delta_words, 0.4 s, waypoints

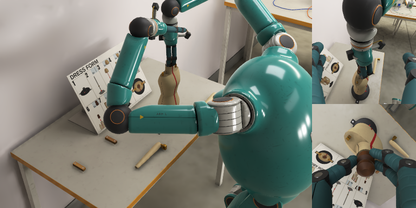R 57 853 1429, 1 100 0, 11 0 -99, 19, tips 0 -18 145, 12 17 145, -12 20 146. L 30 658 1351, 34 39 85, 93 0 -38, 126, tips 0 75 145, 12 -74 147, -12 -74 147. Base. Camera 1915, 0 60 80, 100 0 0

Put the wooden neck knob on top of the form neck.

R down 1 away 1 tipaway 1 cw 43 close 15t500519492i500488496m500482493 L right 0t500500500i500500500m500500500
